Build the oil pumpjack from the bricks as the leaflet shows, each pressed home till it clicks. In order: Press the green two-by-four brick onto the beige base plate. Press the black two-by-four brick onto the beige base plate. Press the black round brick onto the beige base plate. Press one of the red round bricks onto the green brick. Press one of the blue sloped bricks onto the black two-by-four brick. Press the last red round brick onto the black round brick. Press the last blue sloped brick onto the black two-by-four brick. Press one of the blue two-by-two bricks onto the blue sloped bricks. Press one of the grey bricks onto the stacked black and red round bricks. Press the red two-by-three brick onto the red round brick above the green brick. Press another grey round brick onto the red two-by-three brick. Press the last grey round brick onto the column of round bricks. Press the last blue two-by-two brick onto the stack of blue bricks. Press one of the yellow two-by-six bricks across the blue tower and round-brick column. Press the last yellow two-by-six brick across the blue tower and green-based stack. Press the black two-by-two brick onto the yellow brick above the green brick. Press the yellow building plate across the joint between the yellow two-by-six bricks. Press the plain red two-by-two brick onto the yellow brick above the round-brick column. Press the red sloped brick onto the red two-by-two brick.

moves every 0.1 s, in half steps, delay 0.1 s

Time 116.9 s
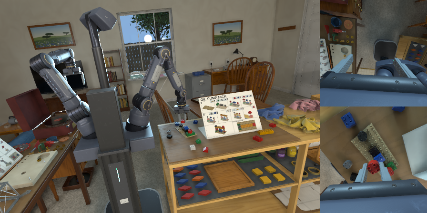C519 R528641556500600500598500480030e502511539 L332553574500600500598500518110e334504496

B531497509
B522498507
B513499504
hold
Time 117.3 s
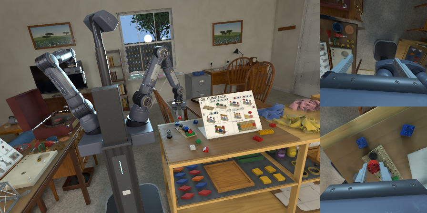C519 R525641573500600500599500483030e499511555 L329553586500600500598500521110e333504507

hold
hold
hold
hold
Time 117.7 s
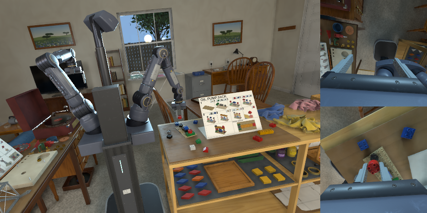C519 R525641574500600500599500483030e499511557 L328552586500600500598500521110e333504508

hold
hold
E496500
E477498
E446496
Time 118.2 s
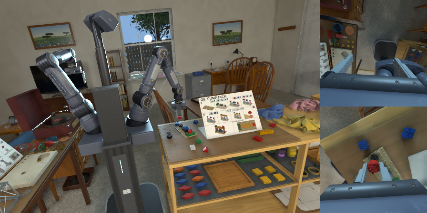C519 R525641575500600500599500483030e499511557 L328553586500600500598500521110e333504509

E413492
E391490
E385490
E399491
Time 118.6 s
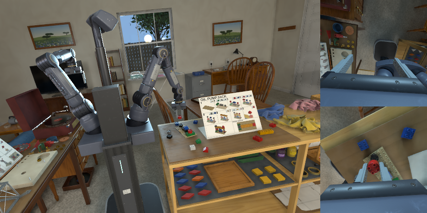C519 R525641574500600500599500483030e499511557 L328553586500600500598500521110e333504509

E431494
hold
hold
hold
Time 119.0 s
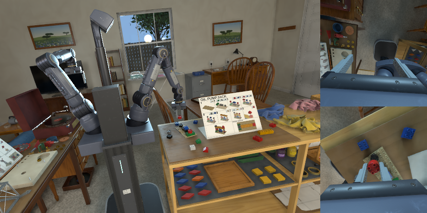C519 R525641574500600500599500483030e499511557 L328553586500600500598500521110e333504509

hold
hold
hold
R502542494
R504578493
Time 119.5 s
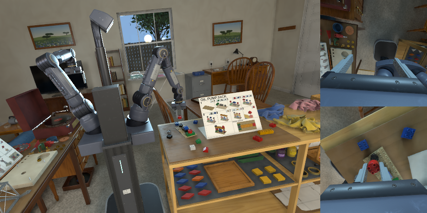C519 R525642575500600500599500483030e499511557 L328553586500600500598500521110e333504509

R504566495500502500500
R503530497
R499512497
R498508499
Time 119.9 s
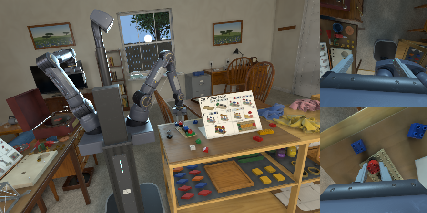C519 R525654574500600500598500482030e508519564 L328553586500600500598500521110e333504509

R498508499
R500512500
R500518500
R500520500
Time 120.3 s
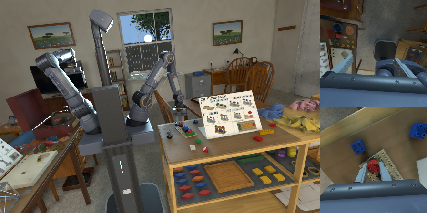C519 R525655574500600500598500483031e510520565 L328553586500600500598500521110e333504509

hold
hold
hold
R499510497500500500518
R498502499
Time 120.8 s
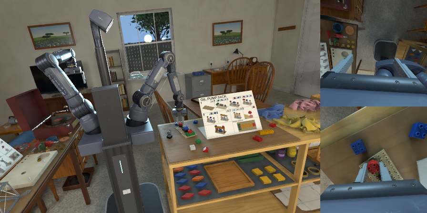C519 R525655574500600500598500482030e510521565 L328553586500600500598500521110e333504509

R498500499
hold
R501496498
hold
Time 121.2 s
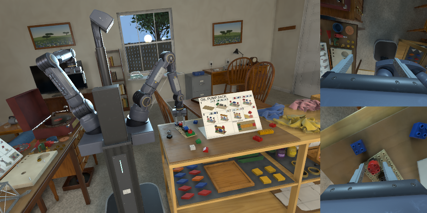C519 R525656574500600500598500482048e510521565 L328553586500600500598500521110e333504509

hold
hold
R499484497
R504470499
R526460504500506500500
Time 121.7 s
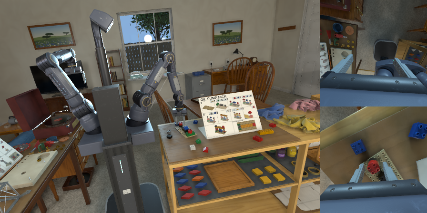C519 R525654574500600500598500482048e509519564 L328552586500600500598500521110e333504509

R556456509500512500500
R580468512500520500500
R596484515500528500500
R600494514500532500500
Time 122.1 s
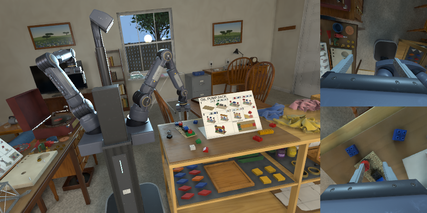C519 R536646576500600500597500474048e506516561 L328553586500600500598500521110e333504509

R602496515500536500500
R600498516500538500500
R600500516501538498500
R598502516501538498500
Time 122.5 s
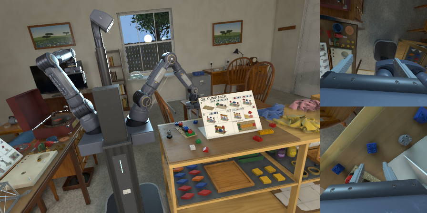C519 R557645579499600500587500450048e513524565 L328552586500600500598500521110e333504509

R600504514501538498500
R600506516500536500500
R600508516500534500500
R594510514501528498500
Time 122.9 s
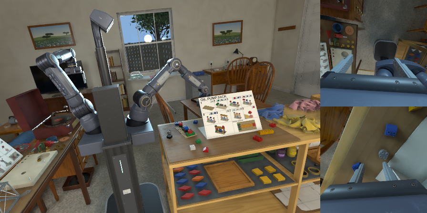C519 R579646583499600500570500428048e522536570 L328552586500600500598500521110e333504509

R590514513501526498500
R574518512503516499500
R556522509501508498500
R532520504
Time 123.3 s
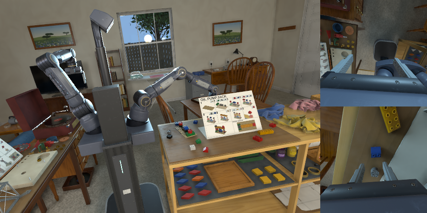C519 R597650586499600500556500417048e531553571 L328552586500600500598500521110e333504509

R514516502
R504508499
R501502498503500499500
hold
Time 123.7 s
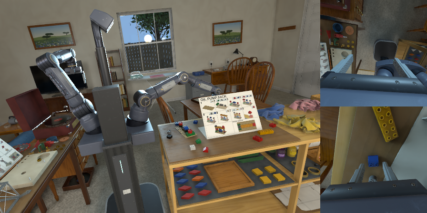C519 R602654587499600499555500416048e534560571 L328553586500600500598500521110e333504509

hold
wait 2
R498496499
hold
R498496499
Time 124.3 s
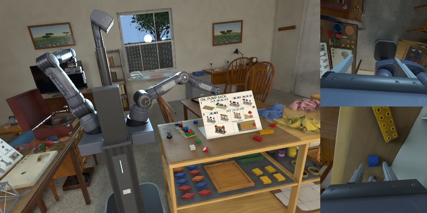C519 R602654587500600500555500416048e534559571 L328552586500600500598500521110e333504509

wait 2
R498498499
R498508499500502500500
R498526499500504500500
R498536499
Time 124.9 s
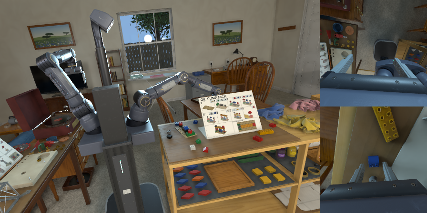C519 R602655587500600500554500416048e534560571 L328553586500600500598500521110e333504509

R498532499
R499518497501500498460
R499510497500500500460
R498502499500500500460
